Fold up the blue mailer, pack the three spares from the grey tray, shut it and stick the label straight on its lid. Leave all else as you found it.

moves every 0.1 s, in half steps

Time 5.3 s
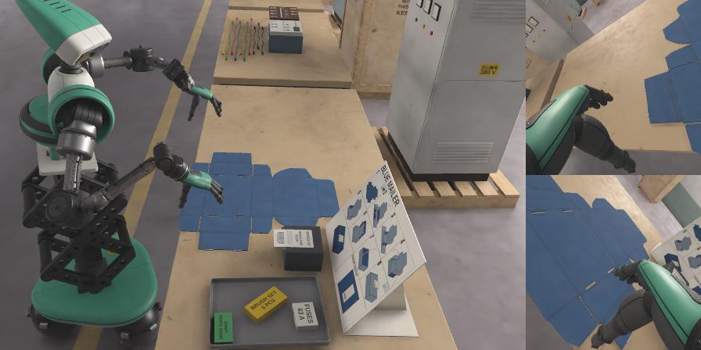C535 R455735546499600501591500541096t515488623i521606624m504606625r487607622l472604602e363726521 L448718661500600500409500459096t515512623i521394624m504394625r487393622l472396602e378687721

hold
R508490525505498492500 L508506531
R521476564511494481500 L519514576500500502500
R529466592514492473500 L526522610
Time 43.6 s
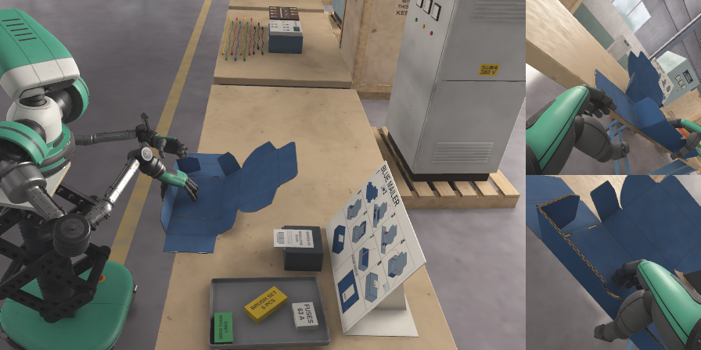C535 R433754577503600500595497530081t515498624i522594625m504595625r487595622l472596607e377724491 L416757646526507404404502474059t515489625i521416625m504416625r487415622l473413609e299754668

L518564477494498502500
Rt500502500m501503501 L537536465
L551518456
L545506461
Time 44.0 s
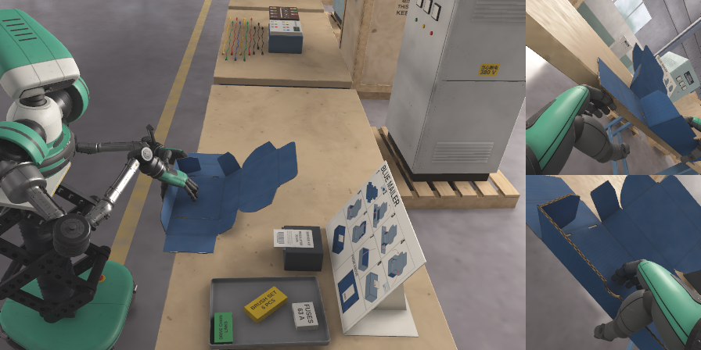C535 R433754577502600500595498531080t515499625i522594625m504595625r487595622l472596607e377724491 L424763638527505404404502473059t515490625i521416625m504416625r487415622l473413609e304758663

L524502480
hold
hold
L504502502
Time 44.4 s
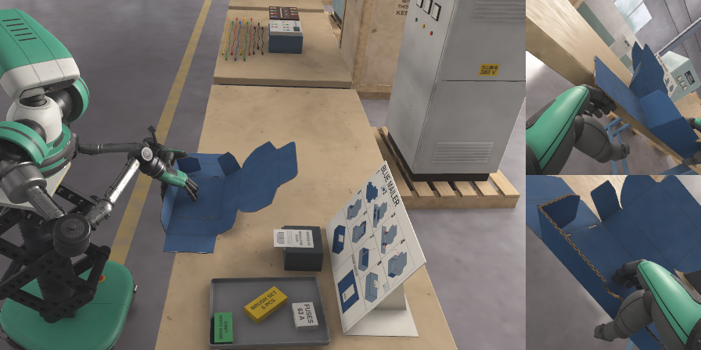C535 R433754577502600500595498531080t515499624i522594625m504595625r487595622l472596607e377724491 L425763636527505404404501473059t515490625i521416625m504416625r487415622l473413609e306758663

L504486498t500501500i500499500
R500530500 L501460490500498500500
R500532500m501503502 L499440482502500500500t500502500i500498500m500498500r500498500l500498500
L504432478504502500500t500502500i500498500
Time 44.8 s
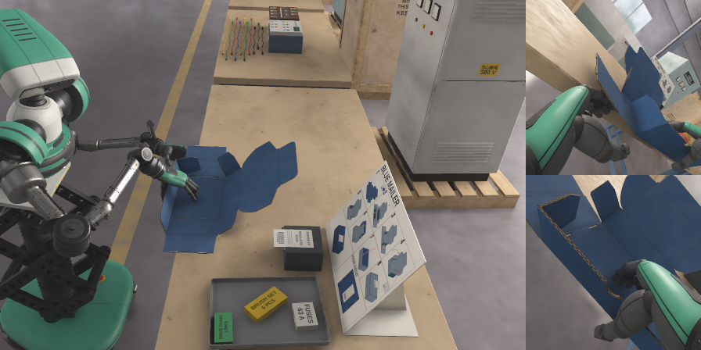C535 R433754577503600500595497531080t515499624i522594625m504595625r487595622l472596607e377724491 L425754634527506404404502473062t515491625i520414625m504415625r487414622l473412609e305757665

L508434475510508501500t500504500i501496500m500496500r500496500l500497500
Rt501501500 L510438469518512501500i501495500
L528446472522522502500t500505500i501492500m500495500r500495500l500496499e563474575
L553460484522538500500t500505500i502491500m500495500r500495500l500496499
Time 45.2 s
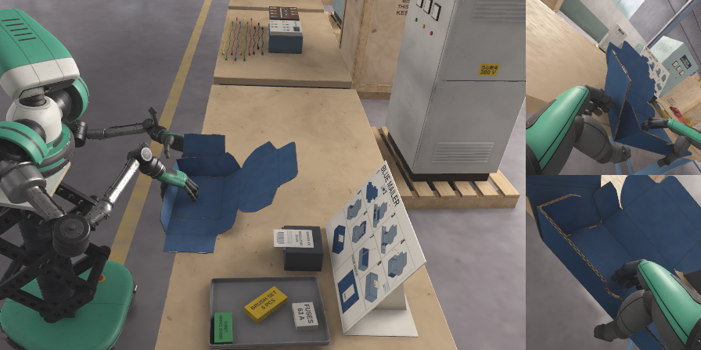C535 R433754577503600500595497531080t515499624i522594625m504595625r487595622l472596607e376724491 L428742628515519403401504486071t515496625i520409626m504410625r487409622l473408608e311753678

L578476498518542499500t500505500i502492499m500495500l500496498
L594486503512536501500t500506500i502491499m500494500r500494500l500495498
R502530498497500514500t500501500 L600494499508524501500t500506500i501492499m500495500l499495498
R502528498499500518500 L601496495504510500500t500507500i501491499m500493500r500493500l499493497
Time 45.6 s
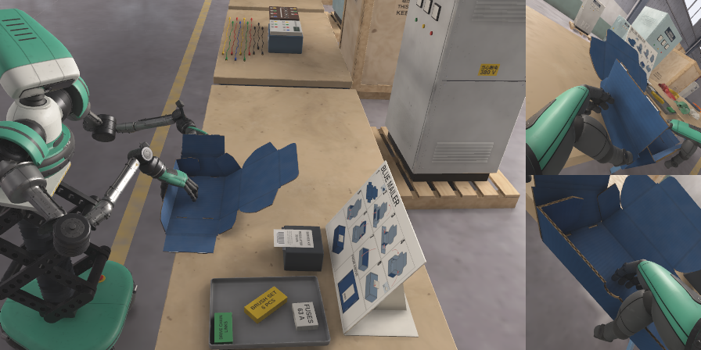C535 R433754577502600500595498530080t515499624i522594625m504595625r487595622l472596607e377724491 L446739628492526404400504509087t515503625i521399625m504404625r487403622l472404606e341748683

R504526498498500522500m502502503 L599500491502498502500
R504526498498500524500 L599506491502492504500t500504500i501494499m500495500r500495500l500496498
R504526498498500524500t499501501 L599512493502490506500t500504499m500496500r500496500l500496498
R502526500498500526500 L599516493502488506500i500499500m500496500
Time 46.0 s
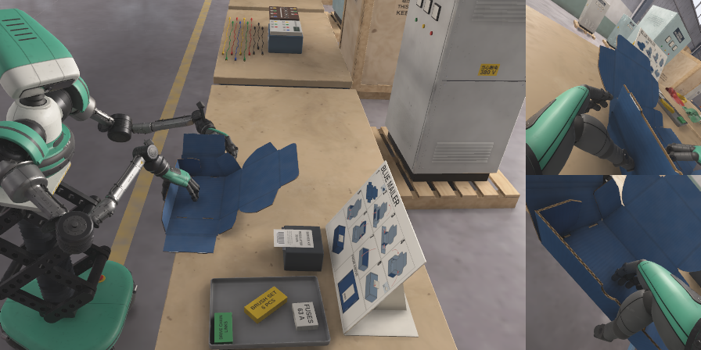C535 R434753577494600500595506530080t515499624i522594625m504593625r487595622l472596607e378723493 L465740627495527404400500505096t514510623i522392623m504397625r487397622l472398604e359744676

Rm501504502 L599518495502486506500t501502500i499502501m500496500r500496499l500497498
R498530498499498518500 L599518495502486506500t502501500
Rm501505502 L577516496502488506500
L540510495t503499501
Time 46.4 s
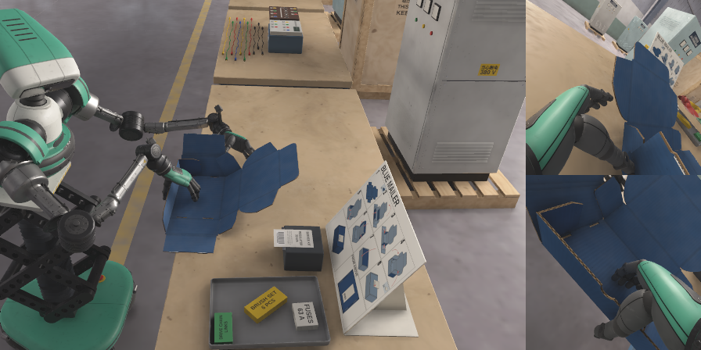C535 R434752577490600500595509531079t515499625i522594625m504593625r487595622l472596607e379722493 L482743626500527404400496498096t514514622i521394624m504394626r487394621l473399604e374737668

Rm502505502
Rt500500499m502506502 L504502498500496500500t503497501
Lt503496502
Lt503495502
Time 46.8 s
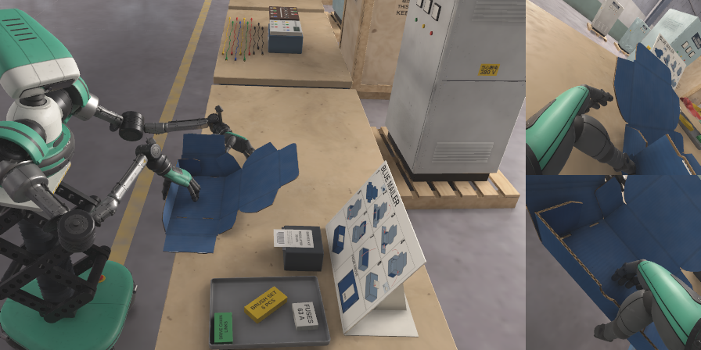C535 R434752577490600500595509531080t515499624i522594625m504594625r487595622l472596607e379722493 L483743626502527404400496497096t515514622i521394624m504394626r487394621l473399604e374737668

hold
Lt503495502
Rm501506502
L511508493502512506500t503495502
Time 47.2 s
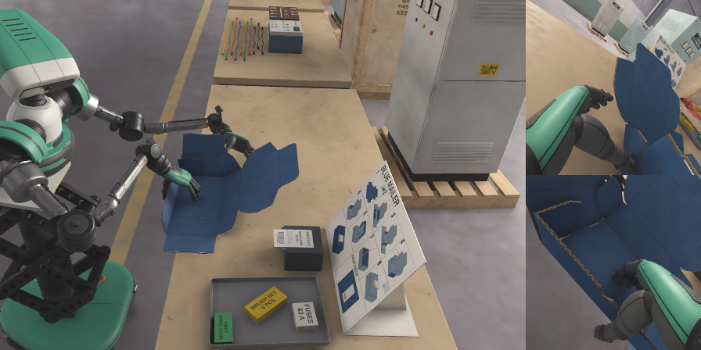C535 R434752577490599500595509531080t515499624i522594625m504594625r487595622l472596607e379722493 L483743626501527404400496498096t516512623i521394624m504394626r487394621l473399604e374737668

L517510481503528512500t502495502i500502501m500501500r500502500l499498499
Rt499501501m502506503 L512500475499530510500t500498501
L500484476495520508500t500497501i500501500l500501500
L485474483492516505500t500497501i500503501r500504500
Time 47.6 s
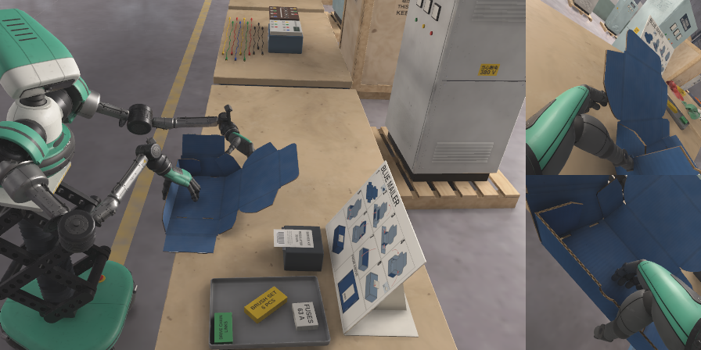C535 R434752577490600500595509531080t515498624i522594625m504593626r487595622l472596607e379722493 L482741622482525405402490516096t513509624i521398625m504395625r487396621l473400605e384726662

Rm501508502 L473468486486518505500t502490502i500505501m500503500r500505500l500502501
L463470483483522507500t502478504i499510503m500507501r500505500
L457480479485524511500t503466503i499516503m500510501
L459486479491520515500t503471501i499515503
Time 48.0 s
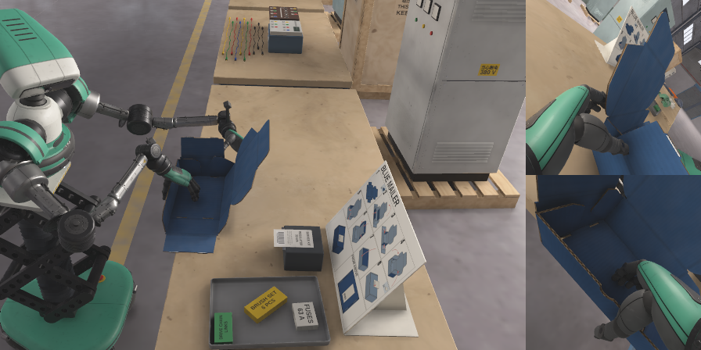C535 R434752577490600500595509531080t515499625i522594625m504594626r487595622l472596607e379722493 L473735618466513407406487533063t513484628i520409628m504403626r487401621l473403606e384726662

Rm501508502 L463490481497512516500t503480499i500512501m500506500r500502500l499500500
L469492484503504518500t502489498i500508500m500504500r500503500l500501500
Rm501509502 L475496484507500519500t503481491i500527493m500526497r500507500l500504502
Rm502509501 L485496481509498517500t502492495i500518494m500521498
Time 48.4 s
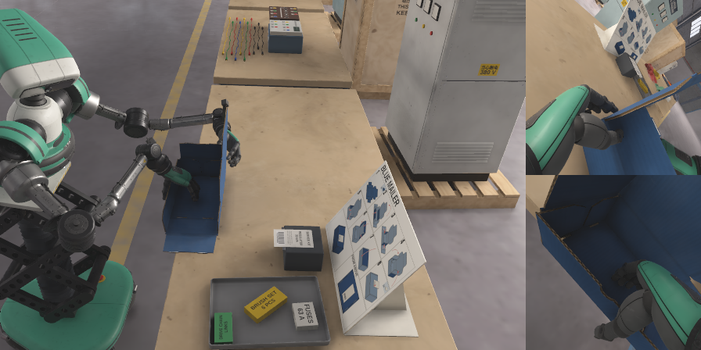C535 R434752577490600500595509531080t514499625i522594625m504594626r487595622l472596607e379722493 L466733616462511408410475535028t514465624i520426629m504419626r487406621l473407608e380731665

Rt500502500 L492496477509496515500t502504497i501507496m500514498r500510501l499504501e489506515
Rt501502500 L496498476507494511500t501523501i501490498m500494500l499502501
Rm502510501 L496502470504494504500t501518503i501492501m500497501r500511501l500506502
L498510468502492500500t501519502i500495500m500501500r500508500l500508501
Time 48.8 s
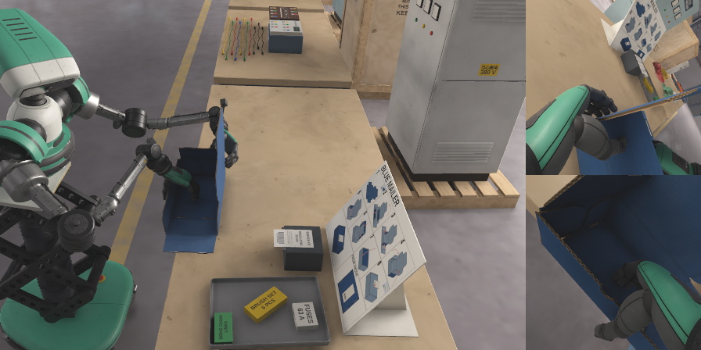C535 R434752577490599500595510531079t515500625i522594625m504594625r487595622l472596607e379722493 L466732611465513407410468529048t515482624i521420626m504418625r487415622l472411609e377732667

L500518474498488498500t500512501m501503500l501508500
Rm502510502 L499522480492488493500t500513499i500496499m501498500r500500499l500500499
Rt500500499 L499526484489490491500t498508500i500498500m500499501r500502499l500499499
L501528486487494491500t497506499i500497500m500497500r500499500l500498500
